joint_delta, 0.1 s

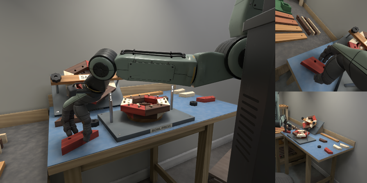R joints -95 4 90 -20 -63 35, 76 526 34, 0 -1 -100, 43 90 -1, 57, tips 19 18 148, 31 94 150, 8 95 150, -13 48 80. Torso joints 765. Base. Camera -355 251 281, 96 17 -22, 17 -99 -1

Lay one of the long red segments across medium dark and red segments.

R500500484497516507501t500500500i500500500m500500500r500500500
